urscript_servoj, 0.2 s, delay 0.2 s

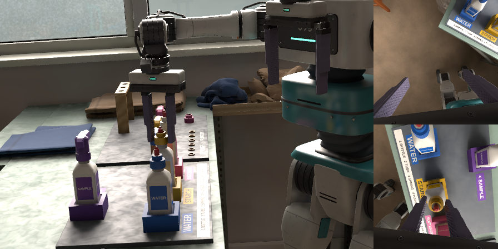R joints 90 35 -84 93 91 -96 -156, 488 -156 171, 0 0 -100, 58 -82 0, 43. L joints 135 46 -105 113 -55 95 -115, 361 187 333, 0 0 -100, 0 -100 0, 128. Torso joints 391. Base. Camera 1236 1092 610, -53 -80 -27, -82 57 -6
servoj([1.5761, 0.6023, -1.4727, 1.6282, 1.5796, -1.6735, -2.7290]) # right
rq_move(169) # right
servoj([2.3498, 0.7955, -1.8338, 1.9670, -0.9626, 1.6566, -2.0149]) # left
rq_move(0) # left
set_torso([0.391])
set_base([0.000, 0.000, 0.0000])

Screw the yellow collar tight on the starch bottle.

servoj([1.5741, 0.6018, -1.4683, 1.6277, 1.5777, -1.6774, -2.6434]) # right
rq_move(188) # right
servoj([2.3506, 0.7949, -1.8333, 1.9657, -0.9617, 1.6579, -2.0152]) # left
